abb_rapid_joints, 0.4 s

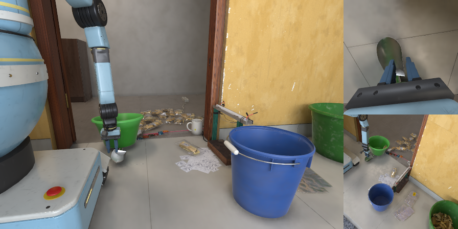R joints -73 117 -5 68 -34 -8 17, 329 409 71, 1 3 -100, -100 -3 -1, 30. Camera 494 -542 534, 16 95 -28, 99 -17 0
MoveAbsJ [-72.7,116.7,-5.2,67.9,-34.1,-7.7,17.3], vmax, fine, tool0;
g_MoveTo 29.7;

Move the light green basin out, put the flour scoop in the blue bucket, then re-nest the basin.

MoveAbsJ [-69.8,118.0,-2.3,65.8,-16.7,-5.9,-4.1], vmax, fine, tool0;
